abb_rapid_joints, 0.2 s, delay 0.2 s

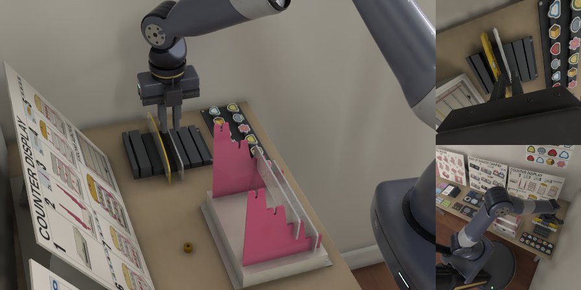R joints 36 53 67 0 60 46, 503 -324 70, 0 0 -100, -99 -13 0, 14. Torso joints 495. Base. Camera 591 583 788, -15 -75 -65, -98 18 3
MoveAbsJ [36.1,53.1,67.2,-0.3,59.7,46.5], vmax, fine, tool0;
g_MoveTo 14.4;
Set_torso [495.2];
Set_base [0.0,0.0,0.0];

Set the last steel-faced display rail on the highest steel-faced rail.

MoveAbsJ [36.0,56.5,67.8,-0.3,55.6,46.6], vmax, fine, tool0;
Set_base [0.0,0.2,0.0];
